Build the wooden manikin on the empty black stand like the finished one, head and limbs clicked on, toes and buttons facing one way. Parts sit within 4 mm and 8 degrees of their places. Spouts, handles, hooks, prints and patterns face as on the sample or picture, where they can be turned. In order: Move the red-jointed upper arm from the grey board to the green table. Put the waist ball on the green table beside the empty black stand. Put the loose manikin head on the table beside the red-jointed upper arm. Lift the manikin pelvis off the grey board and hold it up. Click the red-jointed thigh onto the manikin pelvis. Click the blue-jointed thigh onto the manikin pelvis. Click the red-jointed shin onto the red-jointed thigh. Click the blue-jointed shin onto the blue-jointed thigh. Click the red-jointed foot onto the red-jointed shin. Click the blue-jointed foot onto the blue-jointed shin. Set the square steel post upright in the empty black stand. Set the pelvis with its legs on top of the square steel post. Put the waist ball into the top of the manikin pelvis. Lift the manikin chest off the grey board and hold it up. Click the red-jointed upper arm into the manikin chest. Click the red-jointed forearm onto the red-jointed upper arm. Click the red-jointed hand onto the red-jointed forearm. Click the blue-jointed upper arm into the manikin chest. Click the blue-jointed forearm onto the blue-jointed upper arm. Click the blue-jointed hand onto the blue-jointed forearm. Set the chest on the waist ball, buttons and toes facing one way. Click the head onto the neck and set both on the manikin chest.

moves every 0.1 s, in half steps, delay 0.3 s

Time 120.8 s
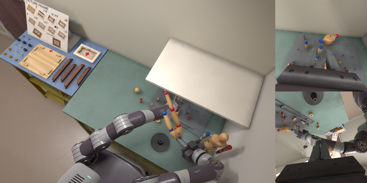C564 R546744307453557567414488450007e508699250 L562790383544564564582501443035e478729320

hold
R496496500 L497496499
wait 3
L503508510
L511518519
L516524528
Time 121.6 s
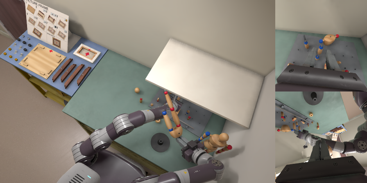C564 R546743307453557567414488450007e508699250 L562790384544563564582500443035e478729320

L519524528
L516524528500500500500
L513522523
L510516517
